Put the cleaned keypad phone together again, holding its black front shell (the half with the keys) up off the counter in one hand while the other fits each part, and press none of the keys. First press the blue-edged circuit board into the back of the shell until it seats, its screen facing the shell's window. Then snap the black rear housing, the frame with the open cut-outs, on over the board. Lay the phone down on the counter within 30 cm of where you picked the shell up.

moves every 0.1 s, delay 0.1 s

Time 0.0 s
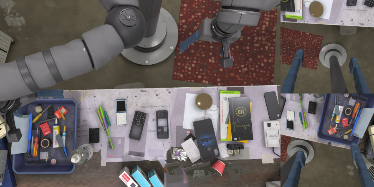C583 R421662265500600500409500459124e492613306 L554666311500600500400500509124e619608362

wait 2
R497499500500501502500
R493496499499504504500
R489493498499507507500
R485489496498509511500
R482485494497511514500
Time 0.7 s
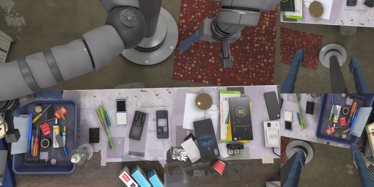C583 R420661264497600499407497462124e492615306 L554666311500600500400500509124e619608362

R480480492495513518500e501531503
R481476489493515521500e500537505
R485473485491515523500e500543507
R492470481488514525500e500545509
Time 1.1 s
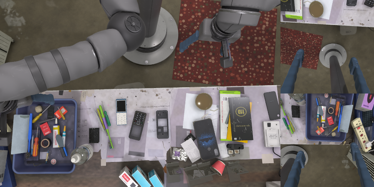C583 R414655262479598497405479476124e492623307 L554666311500600500400500509124e619608362

R501468477486513526500e500548512
R513469473483511526500e500551515
R526472469482508526500e499553519
R541478467480504524500e498555522
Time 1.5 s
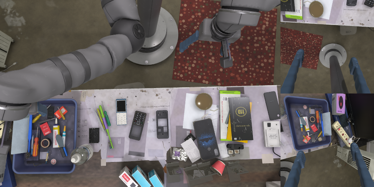C583 R412645256452587489413451495124e492637310 L554666311500600500400500509124e619608362

R557487464479500522500e498556526
R577503460477495517500e497557530
R602528455477489509500e498555534
R624558453480484496500e500550535
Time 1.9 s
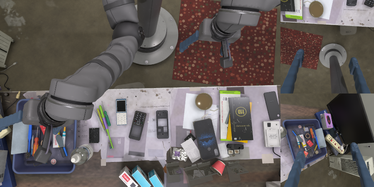C583 R428639245431568473428431511124e492654318 L554666311500600500400500509124e619608362

R636583459486482483500e503541533
R636596472493483472500e505531528
R628598487500486467500e506522523
R617592501505489465500e507516518
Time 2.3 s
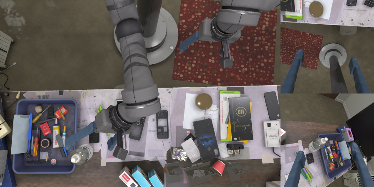C583 R473664230448569449418444509124e493670330 L554666311500600500400500509124e619608362

R606583512509492466500e507512515
R594572519511495468500e507509512
R581561524512498472500e506507510
R568549525512499476500e505505508
